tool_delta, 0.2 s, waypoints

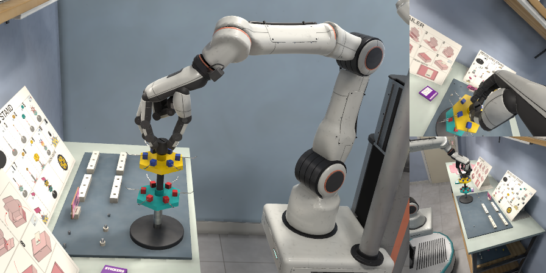R -63 439 966, -2 100 -2, -99 -2 14, 20, tips 22 45 176, 34 84 178, 9 89 178, -15 61 79, -31 59 72. Base. Camera 721, 4 40 92, 100 -9 0

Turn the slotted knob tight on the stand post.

R500501500500497536485t501514496i499493498m500491497r500501500l501500500 B500500500
